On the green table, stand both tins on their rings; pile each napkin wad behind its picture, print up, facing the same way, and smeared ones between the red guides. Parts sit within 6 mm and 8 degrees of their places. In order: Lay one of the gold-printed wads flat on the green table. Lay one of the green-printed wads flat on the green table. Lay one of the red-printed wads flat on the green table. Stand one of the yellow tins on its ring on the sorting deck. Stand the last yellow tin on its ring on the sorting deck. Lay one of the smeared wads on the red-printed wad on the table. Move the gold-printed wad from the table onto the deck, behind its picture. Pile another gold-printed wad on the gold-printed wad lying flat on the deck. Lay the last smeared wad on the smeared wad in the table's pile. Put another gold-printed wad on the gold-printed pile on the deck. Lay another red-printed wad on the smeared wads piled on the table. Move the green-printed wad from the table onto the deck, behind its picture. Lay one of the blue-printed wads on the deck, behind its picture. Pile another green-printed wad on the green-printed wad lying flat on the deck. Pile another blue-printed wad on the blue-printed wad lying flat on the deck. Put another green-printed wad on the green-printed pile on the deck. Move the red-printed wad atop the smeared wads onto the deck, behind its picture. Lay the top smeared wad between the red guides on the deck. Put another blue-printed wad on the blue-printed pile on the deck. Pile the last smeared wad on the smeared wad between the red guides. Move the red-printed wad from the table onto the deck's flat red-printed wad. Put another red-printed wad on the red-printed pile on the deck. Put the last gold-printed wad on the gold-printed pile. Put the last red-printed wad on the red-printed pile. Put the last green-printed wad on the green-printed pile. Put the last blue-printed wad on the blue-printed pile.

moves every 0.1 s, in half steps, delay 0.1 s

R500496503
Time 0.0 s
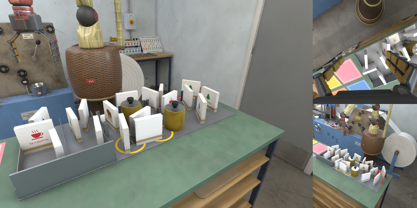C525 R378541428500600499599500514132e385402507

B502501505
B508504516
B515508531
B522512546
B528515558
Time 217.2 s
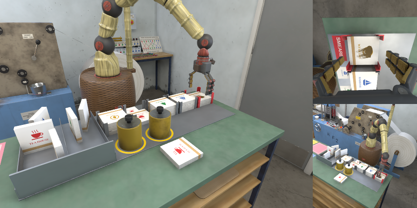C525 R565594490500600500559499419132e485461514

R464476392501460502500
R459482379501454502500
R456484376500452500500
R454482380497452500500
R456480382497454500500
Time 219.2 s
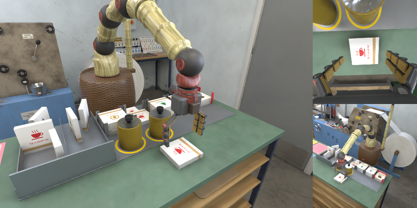C525 R527599376501600500583500555132e471486456

hold
hold
hold
hold
R497500503
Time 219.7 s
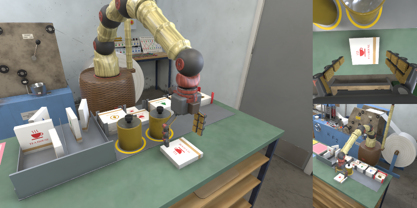C525 R527599376500600499583500555132e471486456

R497506503502500499500
R496524501
R497540500
R497550503
R498546501500500500460
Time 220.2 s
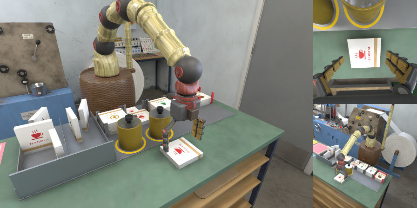C525 R527606376500600500583500555132e472489454

R497530503499500498460
R497514503499500498460
hold
hold
R497496500500500500460
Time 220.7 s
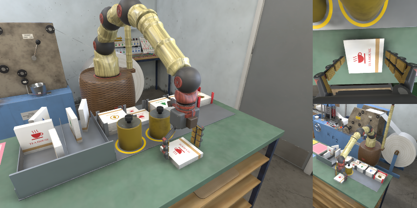C525 R527612376501600500583499555126e473493453

R497498500500500500460
R497498503500500500460
R497498503500500500490
R497500503500500500490
R496500501500500500490
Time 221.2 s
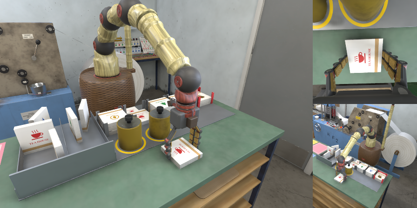C525 R527612376501600500583500555107e473493453

R496500501500500500490
R496500501500500500490
R497500503500500500490
R497500503500500500490
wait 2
R496494501
